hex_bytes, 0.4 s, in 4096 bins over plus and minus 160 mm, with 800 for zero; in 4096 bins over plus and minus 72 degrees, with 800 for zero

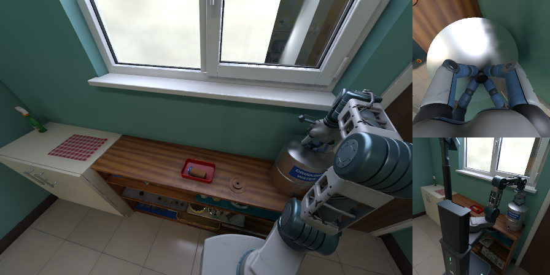R 501 465 451, 15 97 19, 98 -17 10, 22, tips 0 -21 154, 20 0 155, 0 20 155, -20 0 155. Base. Camera 767, 0 67 74, 100 0 0

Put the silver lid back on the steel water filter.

7F57F6840802805803F418007AD83488881A86080088185A77081386A800800800
